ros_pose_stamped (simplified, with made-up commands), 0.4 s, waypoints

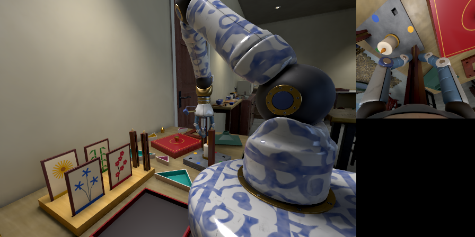R 353 -349 115, 0 -1 -100, 30 -95 1, 17, tips 0 -16 147, 13 7 147, -16 9 147. Base. Camera 93 342 364, 49 -84 -23, -87 -49 -3
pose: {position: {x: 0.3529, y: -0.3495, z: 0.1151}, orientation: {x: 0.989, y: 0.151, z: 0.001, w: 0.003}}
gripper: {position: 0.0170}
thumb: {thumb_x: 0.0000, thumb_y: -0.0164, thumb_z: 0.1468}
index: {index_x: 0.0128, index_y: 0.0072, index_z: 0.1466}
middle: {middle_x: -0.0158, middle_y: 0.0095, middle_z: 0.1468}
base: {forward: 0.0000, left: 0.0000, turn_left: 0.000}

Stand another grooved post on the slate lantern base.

pose: {position: {x: 0.3531, y: -0.3497, z: 0.1073}, orientation: {x: 0.989, y: 0.151, z: 0.001, w: 0.003}}
gripper: {position: 0.0027}
thumb: {thumb_x: 0.0000, thumb_y: -0.0063, thumb_z: 0.1421}
index: {index_x: 0.0034, index_y: 0.0006, index_z: 0.1413}
middle: {middle_x: -0.0054, middle_y: 0.0000, middle_z: 0.1408}
base: {forward: 0.0000, left: 0.0006, turn_left: 0.000}
